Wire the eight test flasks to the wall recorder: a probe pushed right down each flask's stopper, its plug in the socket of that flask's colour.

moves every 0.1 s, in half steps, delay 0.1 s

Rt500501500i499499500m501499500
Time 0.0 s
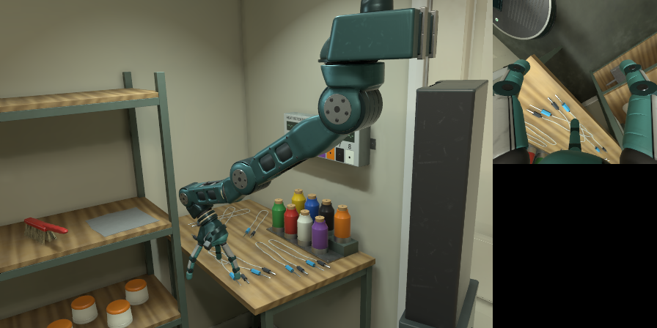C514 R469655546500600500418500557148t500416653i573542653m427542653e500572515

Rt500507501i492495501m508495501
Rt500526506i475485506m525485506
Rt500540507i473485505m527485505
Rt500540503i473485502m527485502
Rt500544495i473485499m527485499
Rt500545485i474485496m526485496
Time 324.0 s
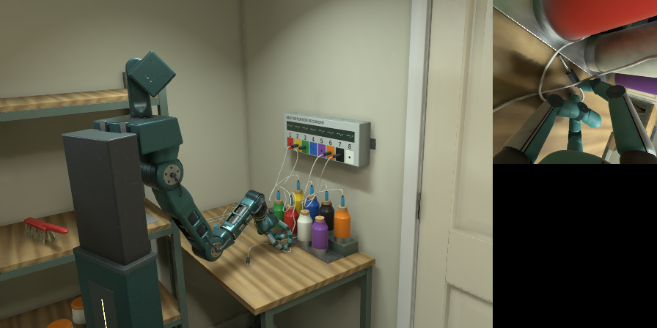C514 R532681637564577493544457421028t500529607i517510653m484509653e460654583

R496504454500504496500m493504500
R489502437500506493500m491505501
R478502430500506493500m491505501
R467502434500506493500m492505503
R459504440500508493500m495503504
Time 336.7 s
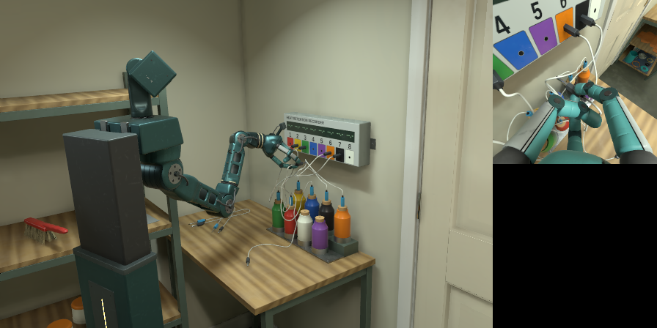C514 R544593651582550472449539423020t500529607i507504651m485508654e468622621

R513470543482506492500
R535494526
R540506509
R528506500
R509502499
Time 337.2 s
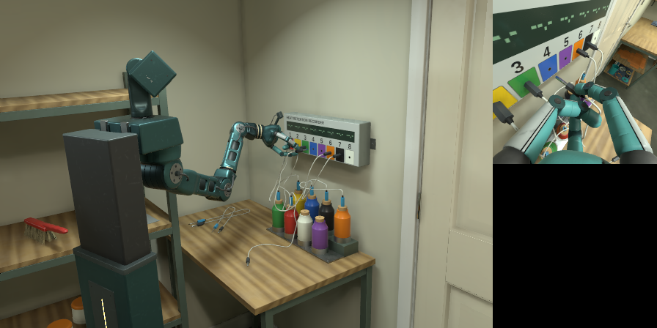C514 R549588658582543463447533422019t500529607i507504651m485508654e470614624

hold
hold
hold
hold
hold
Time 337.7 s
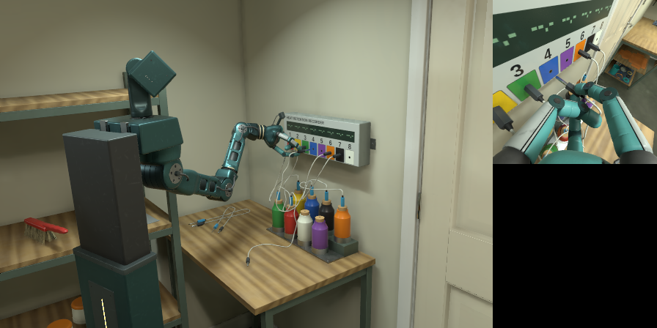C514 R549588658583543463448533421020t500529607i507504651m485508654e470615624

R502498503502500499500
R504496507503500498500
R507494508505500497500
R508494507505500497500
R508494507505500497500
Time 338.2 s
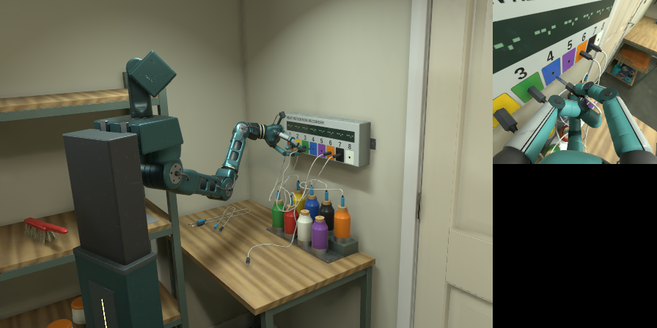C514 R551587660583543465448536422019t500529607i507504651m485508654e470614624

R507498505
R505504501
R506508499
R509510499
R510506501
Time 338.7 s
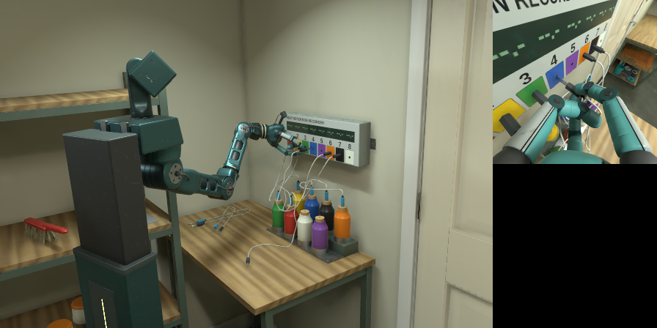C514 R552588661584542465449538423020t500529607i507504651m485508654e471614624

R509502504
R508498507
R508498507
R508498507
R508500507
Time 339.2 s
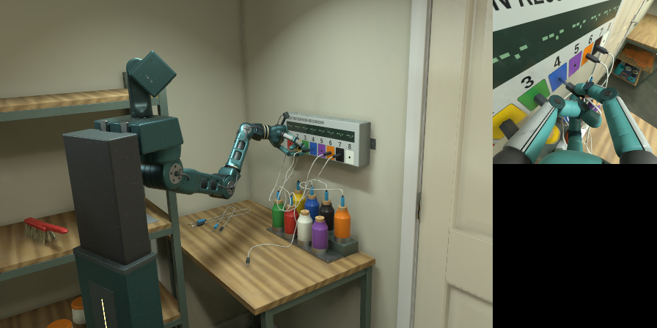C514 R555588662584542465449538423019t500529607i507504651m485508654e472612624

R511500507
R511500507
hold
R507502505
hold
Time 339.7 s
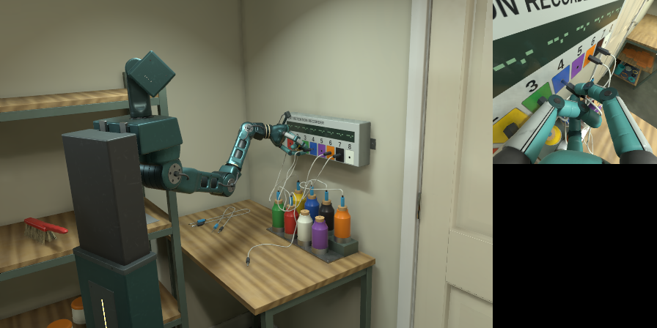C514 R556588663583543465448538423020t500529607i507504651m485509654e473610624

hold
hold
Ri495497495m500500499
Rt500500499i511506499m496502500
Rm496502500
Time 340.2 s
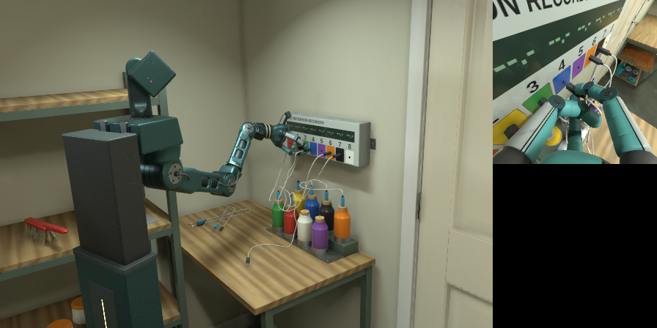C514 R557588663584543465449538423021t500529607i507504650m484509654e473610624

Ri511506498m497502500
Ri508504501m499500500
Ri502501503m501499500
Rm502499499
Ri498499502
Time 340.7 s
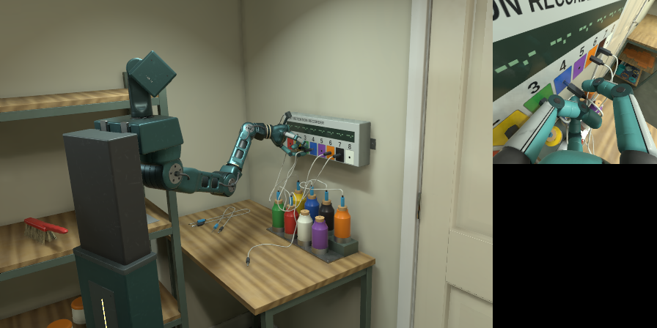C514 R557588663584542465449538423032t500529606i519511651m482511653e473610624

Ri498499501
hold
hold
R489500493
R480502486
R482506485
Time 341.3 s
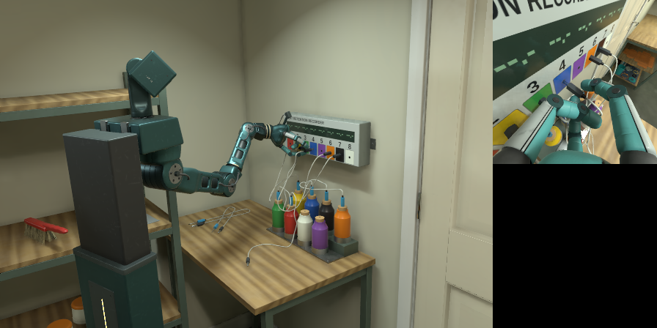C514 R555588662584542465449538423029t500529606i517510652m483510653e472612624

R490508490
R497506495
hold
hold
hold
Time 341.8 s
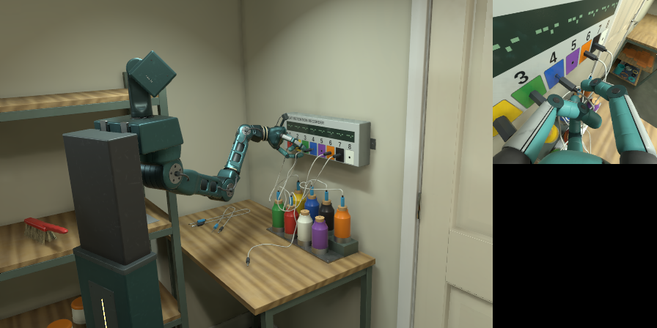C514 R554590660584542465449538423029t500529606i517510652m483510653e471615623

Ri492495500m508495500
Ri482490493m518490493
hold
Rm512493493
R500500500i483490489m518490488
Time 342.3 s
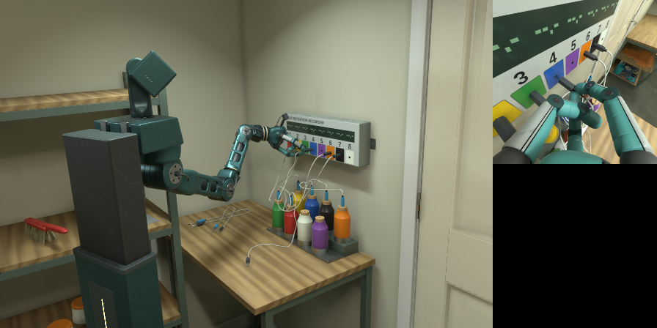C514 R553589660584542465449538423016t500529606i508505651m492505651e471614623

Ri481489487m520489486
hold
hold
hold
R507500505
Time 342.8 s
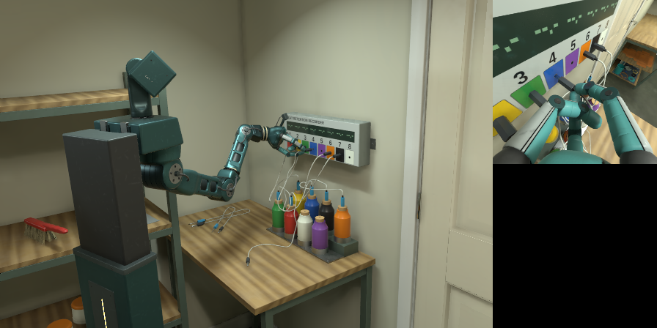C514 R553589660584542465449538423014t500529606i508504650m493504651e471615623

R514500508
R518500511
R522502515
R528504516
R531504517
